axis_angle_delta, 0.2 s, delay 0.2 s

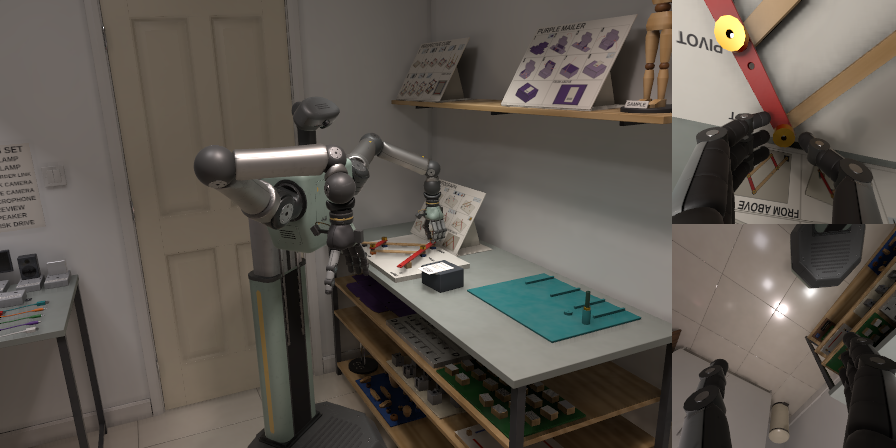R 378 -346 295, 0 -1 -100, 0 100 -1, 126, tips 0 -75 145, 23 74 147, 0 74 147, -23 74 147. L 198 717 72, 1 0 -100, -87 49 -1, 32, tips 0 26 145, 23 -24 147, 0 -24 147, -23 -24 146. Base. Camera 1055 -1448 800, -51 82 -27, 85 52 -5

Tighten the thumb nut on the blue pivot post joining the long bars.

right position: 0.0 0.0 0.1; rotation: -0.36 -0.93 0.01 0.1
left position: 0.0 0.0 0.1; rotation: -0.01 0.00 1.00 50.6; gripper: 3.3; thumb: 0.0 0.0 0.0; index: 0.0 0.0 0.0; middle: 0.0 0.0 0.0; ring: 0.0 0.0 0.0
base: 0.0 0.0 0.0
